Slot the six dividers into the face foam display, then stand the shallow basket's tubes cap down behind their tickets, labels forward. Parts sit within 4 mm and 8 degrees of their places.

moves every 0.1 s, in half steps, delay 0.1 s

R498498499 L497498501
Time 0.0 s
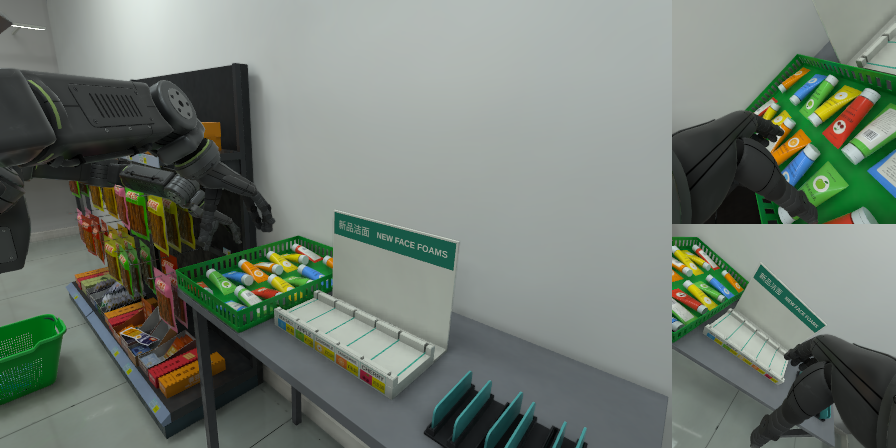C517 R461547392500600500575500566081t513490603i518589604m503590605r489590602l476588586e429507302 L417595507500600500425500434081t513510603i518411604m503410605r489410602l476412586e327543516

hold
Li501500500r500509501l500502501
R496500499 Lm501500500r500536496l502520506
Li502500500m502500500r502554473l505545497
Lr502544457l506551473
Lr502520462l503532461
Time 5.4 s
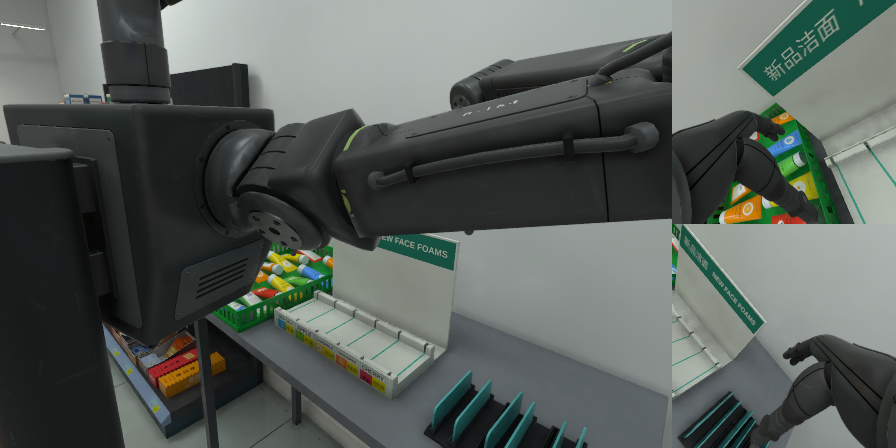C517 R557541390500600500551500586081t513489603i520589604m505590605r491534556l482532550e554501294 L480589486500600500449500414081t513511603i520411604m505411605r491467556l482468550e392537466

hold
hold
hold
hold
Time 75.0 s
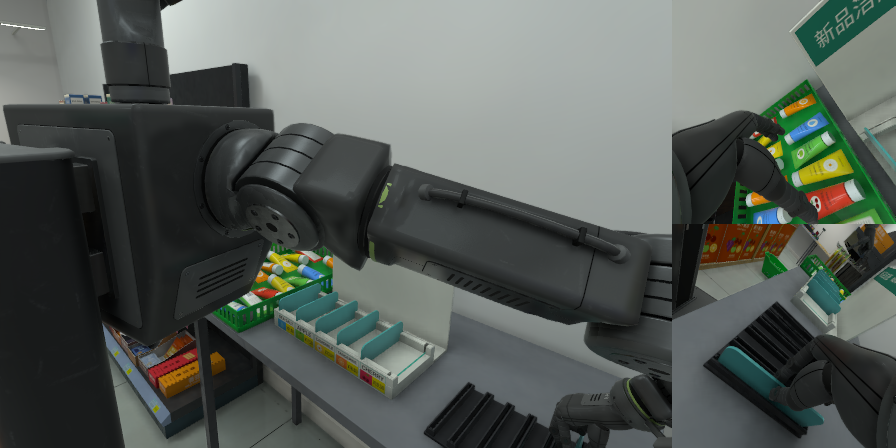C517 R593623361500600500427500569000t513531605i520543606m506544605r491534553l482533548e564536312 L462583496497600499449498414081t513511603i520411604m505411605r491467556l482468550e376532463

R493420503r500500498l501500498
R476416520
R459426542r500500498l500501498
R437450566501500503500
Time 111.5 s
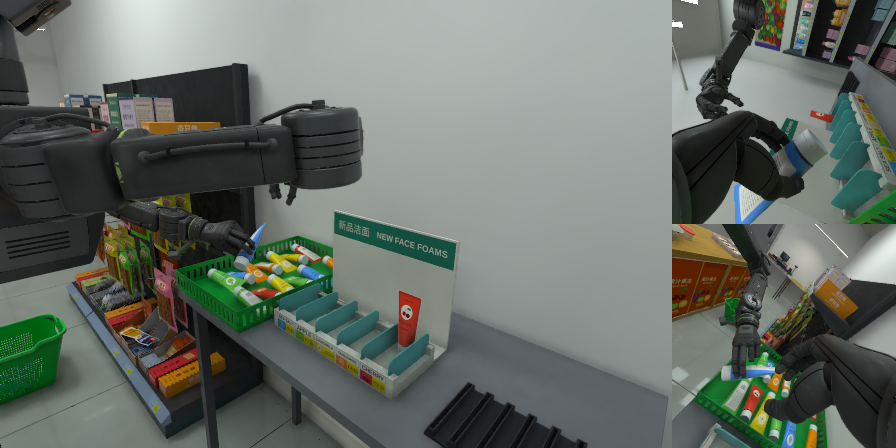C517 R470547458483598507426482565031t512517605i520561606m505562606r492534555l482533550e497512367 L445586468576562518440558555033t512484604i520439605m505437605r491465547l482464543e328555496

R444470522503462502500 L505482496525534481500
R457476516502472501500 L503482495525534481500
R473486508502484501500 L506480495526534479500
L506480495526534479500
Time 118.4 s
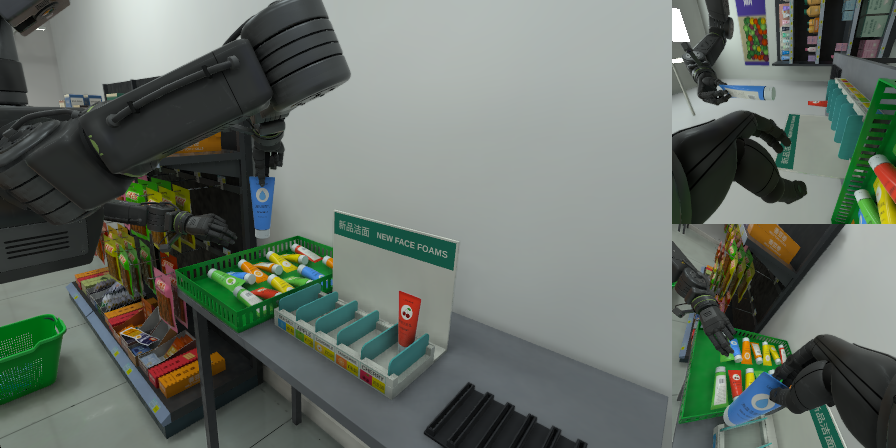C517 R460537455493599510490489599002t512530604i521544606m505546605r491535547l482535543e491487357 L427587491579555529442549565044t512489605i520433605m505433605r492466555l482468550e308556486

R503480485495548497500e473452503 L479524530477462516500
R502480487494548498500 L479524530477460516500
R504480488496548499500 L481524528479460517500
R502482487496546499500 L479524530479460517500
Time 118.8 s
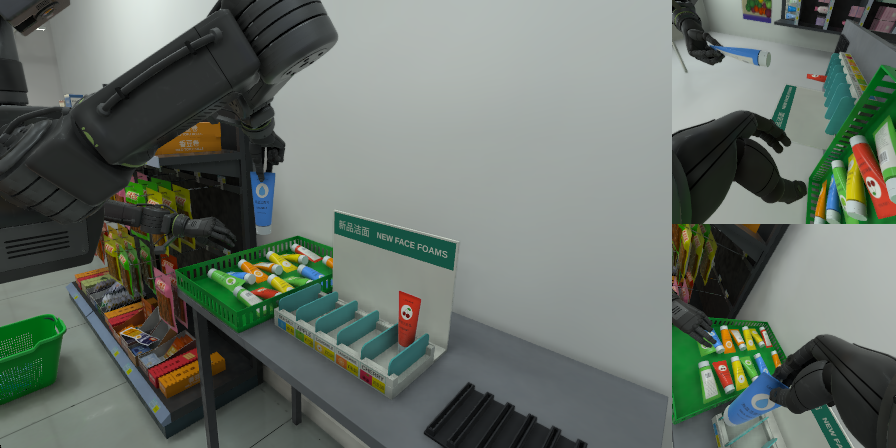C517 R461534453497600509518492598002t512530604i521544606m505546605r491535547l482535543e487479357 L423592496565566537425550543044t512489605i520433605m505433605r492466555l482468550e306554487

R505482486497546498500 L479524530479460517500
R505482486495546497500 L481524531477460516500
R505486489495546497500e468460524 L481524531477460516500
R509494494495546497500 L481524531477462516500
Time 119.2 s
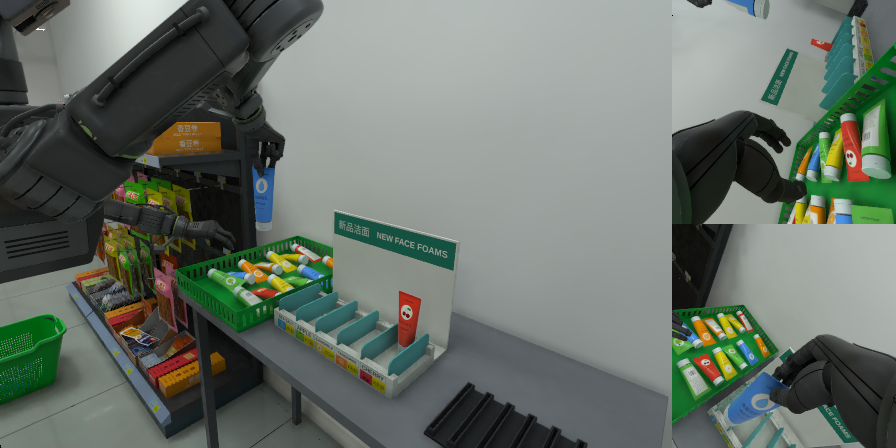C517 R462532451500600507544494589002t512530604i521544606m505546605r491535547l482535543e482473359 L419597502549577541413547516044t512489605i520433605m505433605r492466555l482468550e306551488

R515512503496540499500 L481524531479462517500
R522534513496532499500t504515495i497491496r500501499 L481524531479462517500
R530554523498522499500 L481526531479460517500
R537568531 L483526532479460517500
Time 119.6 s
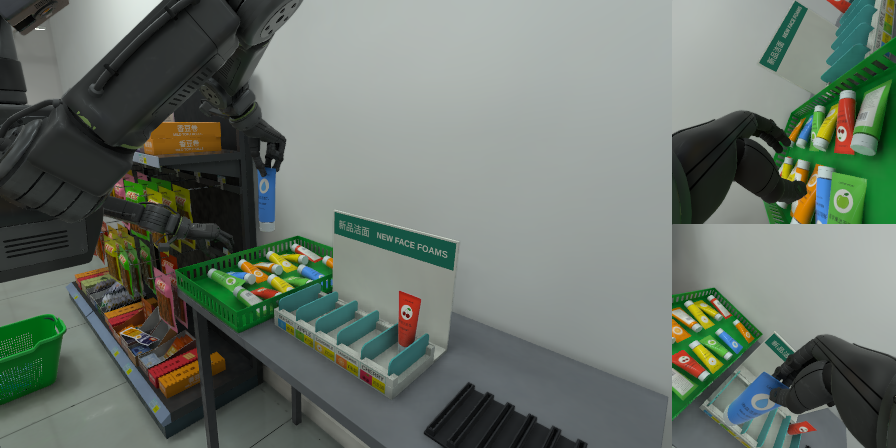C517 R464533452502600504565496576002t512530604i521544606m505546605r491535547l482535543e479469365 L415602508532586539408538489044t512489605i520433605m505433605r492466555l482468550e308551490

R539578535e515534552 L483526532477460516500
R538582536e515538552 L481524531477460516500
R538582536e523552550 L481524531477460516500
R537582538e531570546 L481524531479462517500
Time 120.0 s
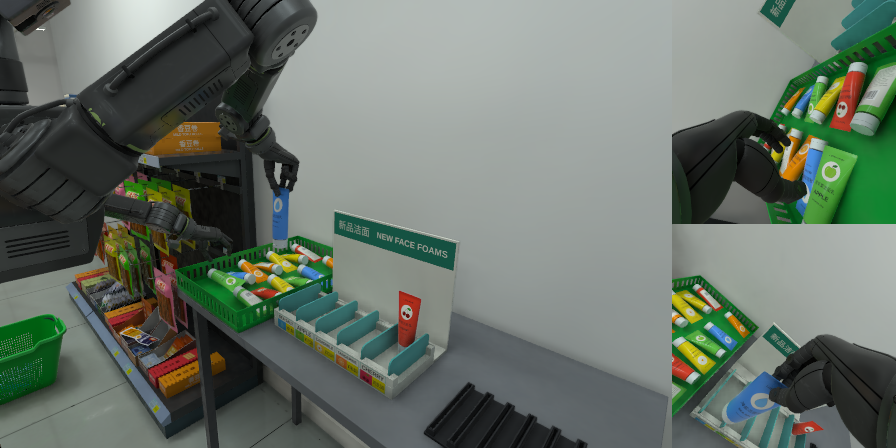C517 R471546458503600503569496572002t513530604i521544606m505546605r491536547l482535543e481474374 L411607514515594532411526463044t512489605i520433605m505433605r492466555l482468550e311552491

R539582539 L482524533479462517500
R540582537 L482524533477462516500
R540582537e524578539 L483522532480464515500e532506510
R538582536e521582539 L485520526481468513500
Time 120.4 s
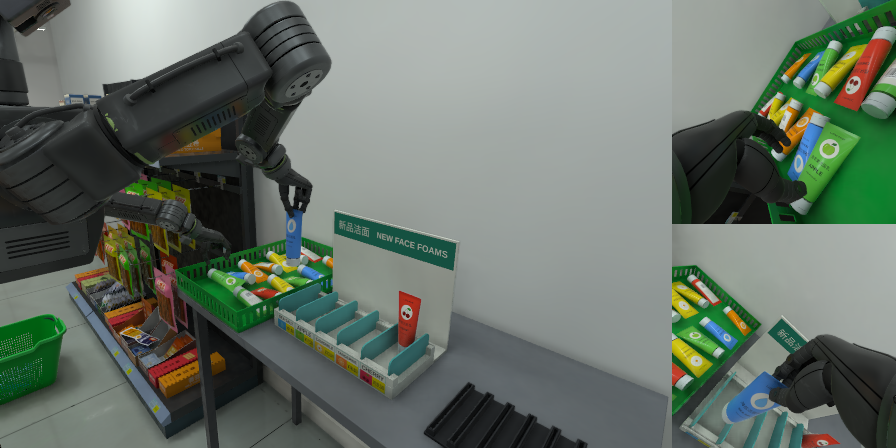C517 R478560465503600503569496572002t513530605i521544606m505546605r491536547l482535543e485485382 L408612520499598520420511441044t512489605i520433605m505433605r492466555l482468550e315554492

R538582536 L487514518488476511500
R540582537
R533566530
R517540517
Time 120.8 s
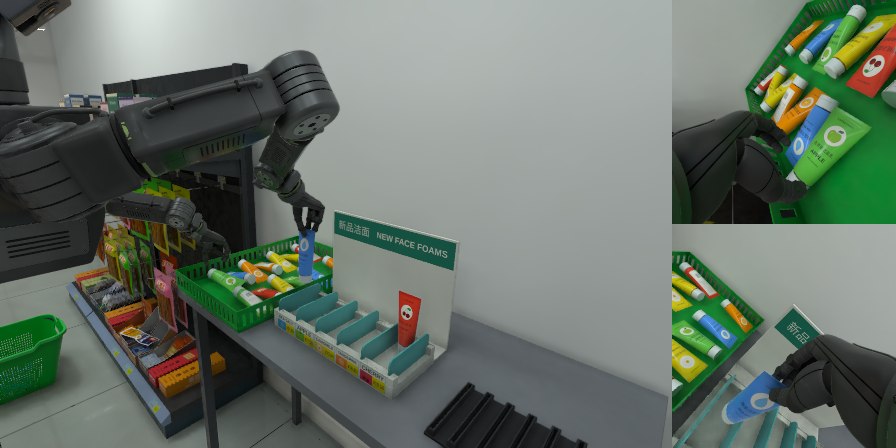C517 R484575472503600503569496572002t513530605i521544606m505546605r491536547l482535543e488498388 L405615523491599510430501428044t512489605i520433605m505433605r492466555l482468550e319555493

L499498497500500500500
hold
L499498497
hold
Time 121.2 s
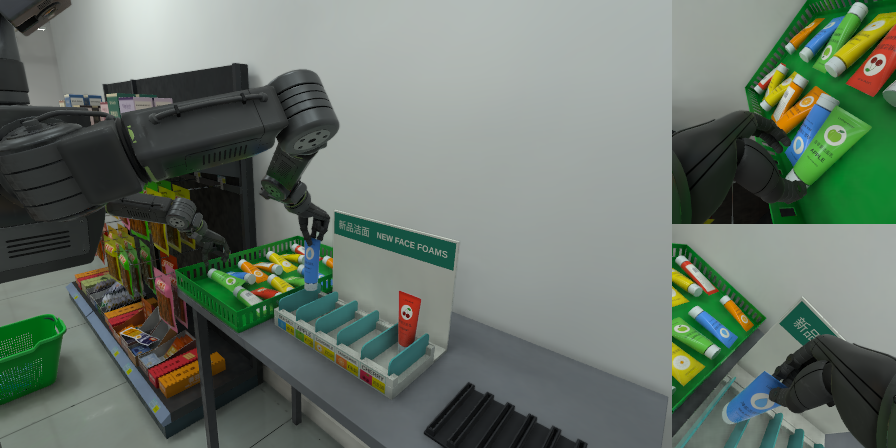C517 R487580475503600503569495573002t513530605i521544606m505546605r491536547l482535543e488502391 L405615523490599510431500428044t512489605i520433605m505433605r492466555l482468550e319555493

hold
hold
R511520508e503532509
R522538518e503550517
R523544519
